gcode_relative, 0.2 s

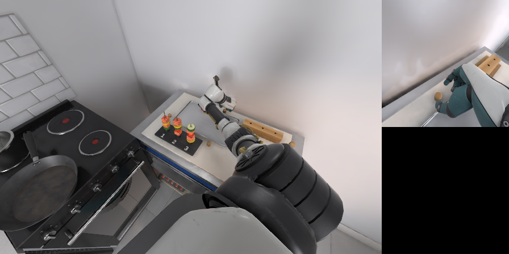R 393 -677 72, 28 -27 -92, -70 -72 0, 26, tips 15 19 124, 15 75 125, 7 43 74, -10 40 66, -21 39 59. Base. Head -43 50. Camera 47 -58 688, 47 -43 -77, -68 -73 0

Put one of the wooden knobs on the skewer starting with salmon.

G91 G1 X0.0 Y-0.8 Z-2.0 A0.0 B0.0 C0.0 S24.9
M100 (thumb) 0.0 1.3 -0.2
M100 (index) 0.0 -1.2 0.0
